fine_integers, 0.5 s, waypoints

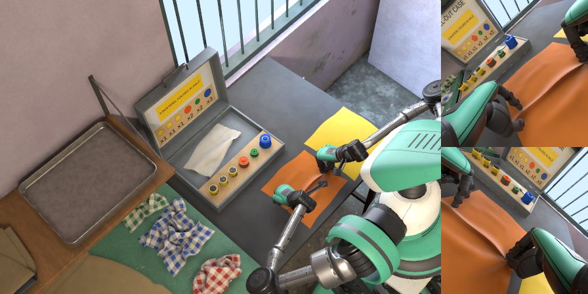R 416 -117 15, 1 5 -100, 99 14 2, 0, tips 14 36 123, 25 44 124, 3 44 122, -10 43 56, -22 42 51. L 422 79 15, 1 -4 -100, -99 14 -1, 26, tips 15 -20 124, 24 -50 125, 7 -72 125, -10 -40 66, -22 -39 60. Base. Camera -149 761 1751, 45 -33 -83, -70 -71 -10
41575,-11689,1526,-20415,-23545,-713,0,1416,3639,12311,2454,4407,12358,329,4441,12175,-1016,4329,5580,-2191,4178,5060,42189,7903,1498,20430,-23577,527,2633,1501,-1970,12413,2433,-5018,12535,652,-7187,12508,-1004,-4041,6606,-2155,-3934,5974,0,0,0

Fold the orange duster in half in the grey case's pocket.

41620,-11678,1466,-20413,-23544,-716,0,1801,6017,11279,1871,3450,11874,517,3881,11844,-1016,4369,5520,-2145,4156,5079,42118,7898,1128,20429,-23567,488,0,1793,-5234,11491,1949,-3543,11882,529,-5630,12006,-999,-4037,6065,-2007,-3937,5538,-19,-3,0
